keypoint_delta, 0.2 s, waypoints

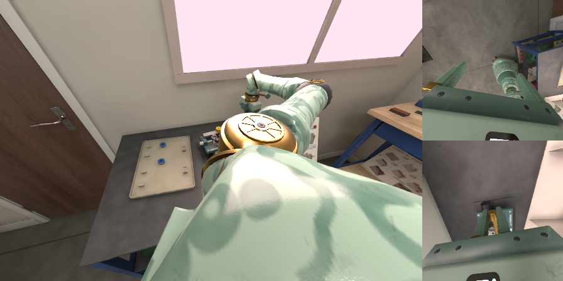R 196 437 646, -1 100 0, 45 0 -89, 17. L -494 166 -293, -1 100 0, 27 0 96, 110. Base. Head -74 42. Camera 591, 0 67 74, 100 0 0

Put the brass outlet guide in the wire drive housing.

R521521503512499486493499515 L500500500 B500500500
